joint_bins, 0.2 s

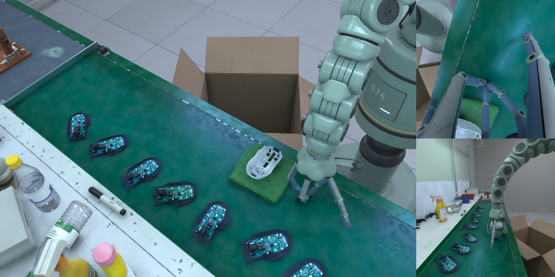R joints -39 18 26 20 -43 14 37, 493 112 775, 0 0 -100, 99 -17 0, 3, tips 0 -6 190, 122 -40 179, 5 7 191, -5 7 191, -122 -40 179. Torso joints 135. Camera 911 446 1657, -25 -58 -78, -87 49 -8

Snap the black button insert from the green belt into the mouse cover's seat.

130 126 127 129 126 129 130 0 128 128 128 128 128 128 128 128 128 128 128 128 128 128 128 128
